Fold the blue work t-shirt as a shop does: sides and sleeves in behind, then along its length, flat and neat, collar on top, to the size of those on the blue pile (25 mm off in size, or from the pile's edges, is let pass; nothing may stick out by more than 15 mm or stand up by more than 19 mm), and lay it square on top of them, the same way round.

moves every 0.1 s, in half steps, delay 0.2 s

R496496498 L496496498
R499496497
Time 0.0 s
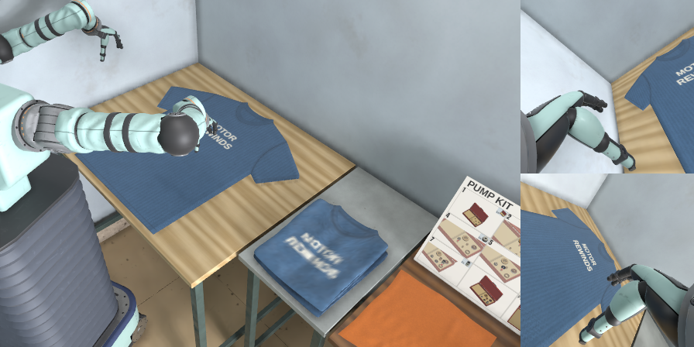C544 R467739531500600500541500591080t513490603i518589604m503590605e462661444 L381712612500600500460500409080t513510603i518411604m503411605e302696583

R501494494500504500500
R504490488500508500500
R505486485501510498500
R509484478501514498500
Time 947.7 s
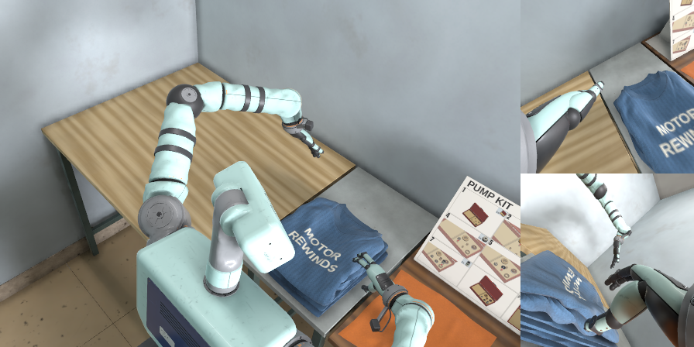C544 R579760427477578558473437573065t513500605i518578605m503578605e575773326 L541735504495585447440455434023t546413563i522381584m504372586e460672487

R512476512479520503500t500496500i500504500m500504500e534476526
R513476515479520503500e532474531
R513476515477522502500t500497500i500503500m500504500e537468534
R513476515477524502500t500498500i500502500
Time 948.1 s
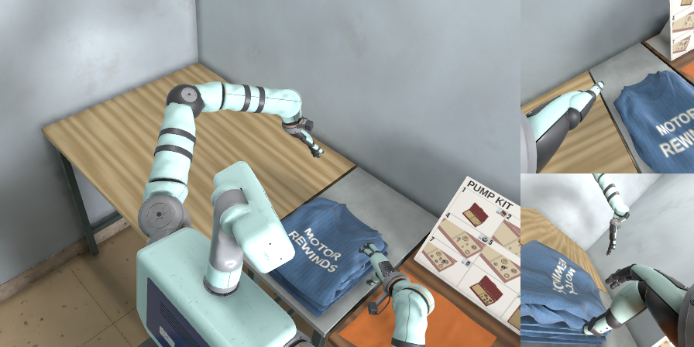C544 R582756430484585550484448584072t513497605i518582605m503582605e580769329 L541735504495585447440455434023t546413563i522381584m504372586e460672487

R510476516476524504500t500497500i500503500m500503500
R510476516476524504500m500503500
R510478516474524503500t500497499i500502499m500503500
R507476517474524503500
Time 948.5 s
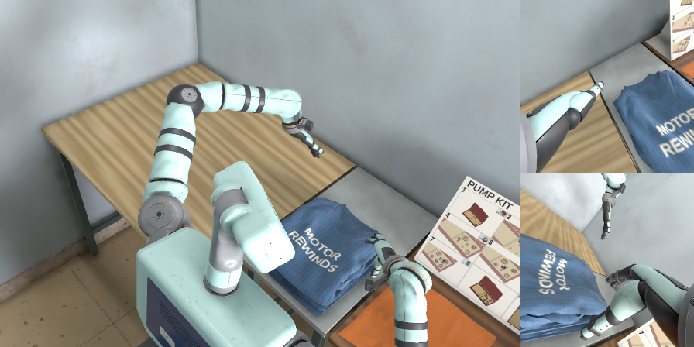C544 R585752433489593535501465594080t513493604i518586605m503585606e589761337 L541735504495585447440455434023t546413563i522381584m504372586e460672487

R507476517476524504500t500497499i500503499m500502500
R507476517478524509500
R508476515480524513500
R508476515481524515500
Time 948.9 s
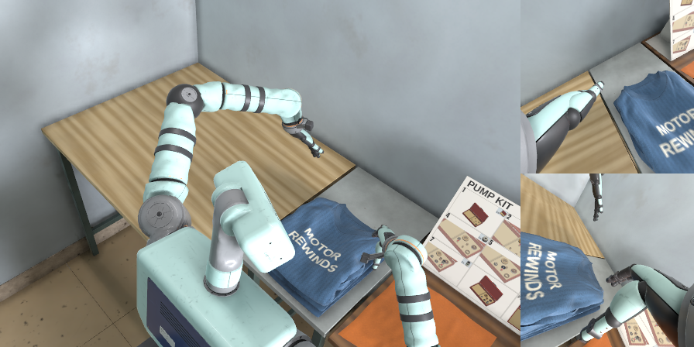C544 R587748437492598518519484597080t512491603i518585606m503588606e597750346 L541735504495585447440455434023t546413563i522381584m504372586e460672487

R508476515483524516500
R508478515483524516500
R506480514484522514500
R507480512484522514500e502464532
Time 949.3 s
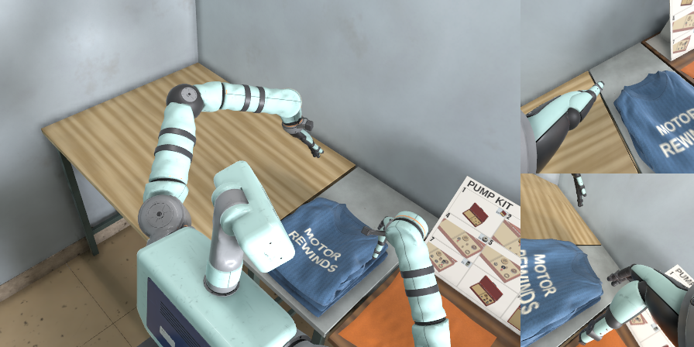C544 R589743441481598504540504591080t512489603i518589604m503589606e601736357 L541735504495585447440455434023t546413563i522381584m504372586e460672487

R507480512486522515500
R505482512487520514500
R505482509488518512500
R505484509488518512500
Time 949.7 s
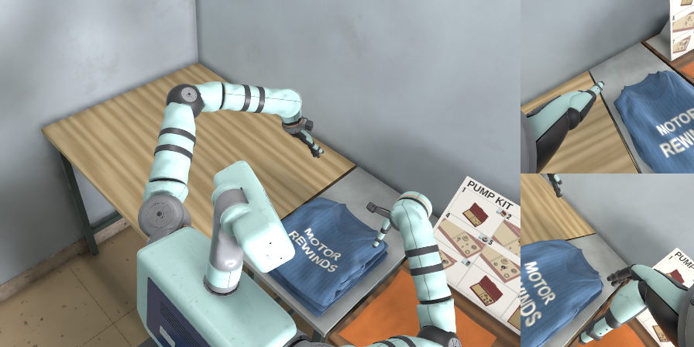C544 R591739444471596497552519583080t513489603i518589604m503589606e602729362 L541735504495585447440455434023t546413563i522381584m504372586e460672487

R505486509488518512500
R504486506490516511500
R504486506491514509500
R503488504492512507500
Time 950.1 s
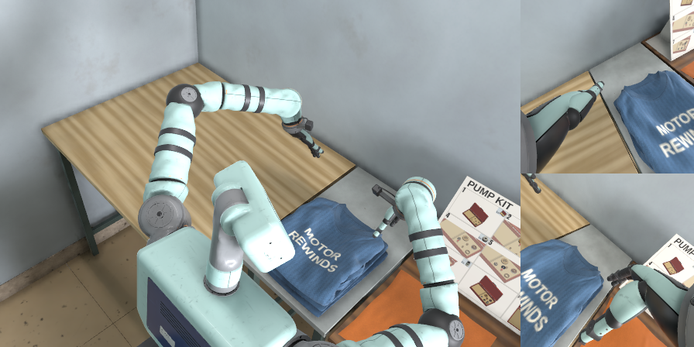C544 R592736447460591491562534571080t513489603i518589604m503589606e602720367 L541735504495585447440455434023t546413563i522381584m504372586e460672487

R501490503493510505500
R503492504495508506500
R501492503496506505500
R500494500496506503500
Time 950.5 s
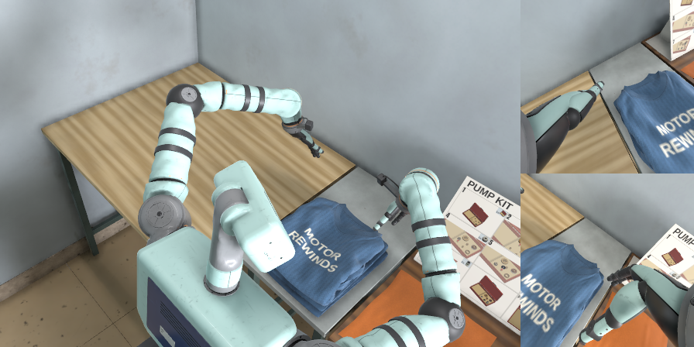C544 R592734448455588489565541564080t513489603i518589604m503589606e601716369 L541735504495585447440455434023t546413563i522381584m504372586e460672487

R501494498498504504500
R501494498499502502500
hold
hold
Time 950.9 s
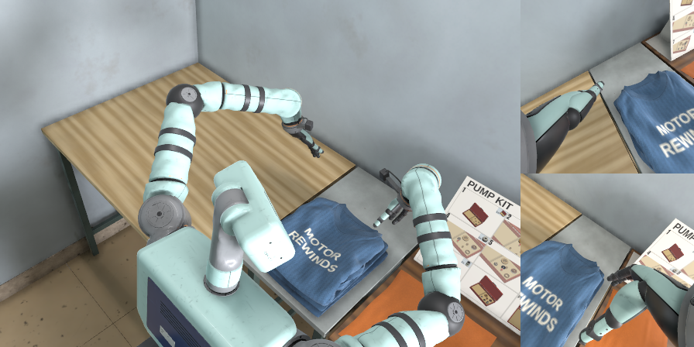C544 R593734449451586489566545560080t513489603i518589604m503589606e601714371 L541735504495585447440455434023t546413563i522381584m504372586e460672487

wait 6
Lt508505502i500501501m500501501
Lt519525515i498510509m499509508
Lt514551531i497517514m499519515
Lt488572539i496524516m499531517
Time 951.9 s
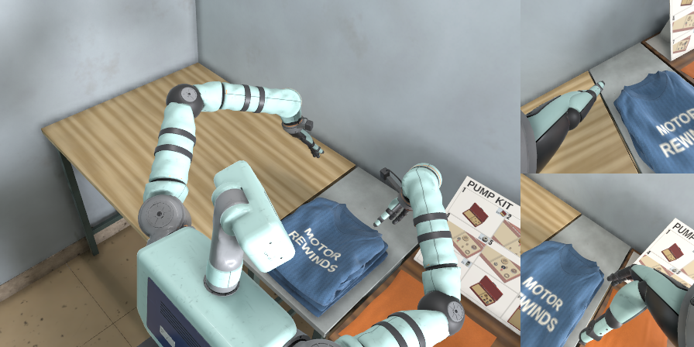C544 R593733449451586489567546559080t513489603i518589604m503589606e601714371 L541735504495585447440455434024t550415564i522383586m504372586e460672487

Lt455576529i497519511m500528512
Lt452555514m500520506
Lt469531501m500510502
Lt489514497
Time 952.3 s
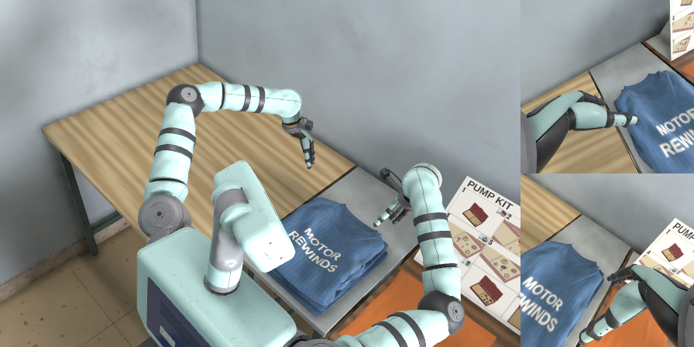C544 R593733449451586489567546559080t513489603i518589604m503589606e601714371 L541735504495585447440455434077t529497606i518409603m503406605e460672487

Lt493506498
hold
L499498497501502498500t496500500i500501501m500502500
L497498496504502497500
